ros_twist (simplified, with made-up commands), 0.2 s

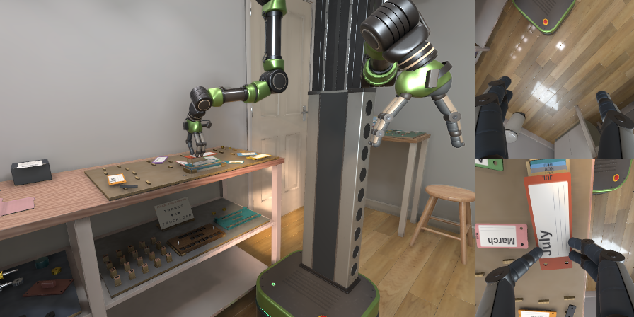R 394 -373 94, 0 0 -100, -1 100 0, 39, tips 0 -27 145, 12 29 147, -12 29 147. L 321 391 214, 0 0 -100, -58 82 0, 126, tips 0 75 145, 12 -74 147, -12 -74 147. Base. Camera 916 531 295, -63 -75 -22, -76 65 -3

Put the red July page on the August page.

right_twist: {linear: {x: 0.000, y: 0.001, z: -0.019}, angular: {x: 0.00, y: 0.00, z: 0.00}}
right_gripper: {position: 0.024}
right_thumb: {thumb_x: 0.000, thumb_y: 0.000, thumb_z: 0.000}
right_index: {index_x: 0.000, index_y: 0.000, index_z: 0.000}
right_middle: {middle_x: 0.000, middle_y: 0.000, middle_z: 0.000}
left_twist: {linear: {x: 0.000, y: 0.000, z: 0.000}, angular: {x: 0.00, y: 0.00, z: 0.00}}
left_gripper: {position: 0.126}
left_thumb: {thumb_x: 0.000, thumb_y: 0.000, thumb_z: 0.000}
left_index: {index_x: 0.000, index_y: 0.000, index_z: 0.000}
left_middle: {middle_x: 0.000, middle_y: 0.000, middle_z: 0.000}
cmd_vel: {linear: {x: 0.000, y: 0.000}, angular: {z: 0.00}}
